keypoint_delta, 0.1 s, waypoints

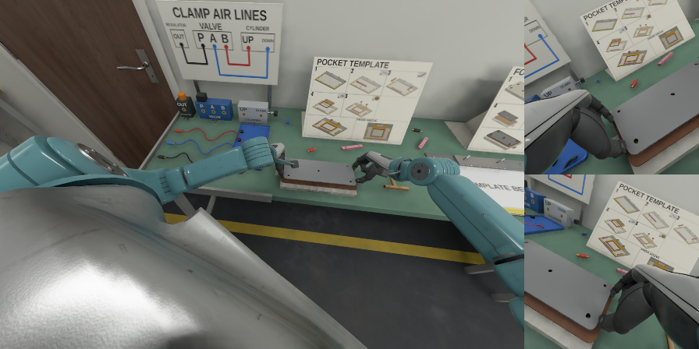R 327 496 360, -31 95 8, 14 -4 99, 22, tips 15 21 124, 15 73 125, 7 43 73. L 74 495 393, 29 96 0, -13 4 -99, 25, tips 16 -19 124, 15 -74 126, 7 -43 74. Base. Head 38 54. Camera 536, 0 81 59, 100 0 0

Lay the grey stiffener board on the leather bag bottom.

R506502501499500491500501501t501496500i500503500m500500500 L493499501499500495501499506t502504500i501496500m500500499 B500500500 E500500
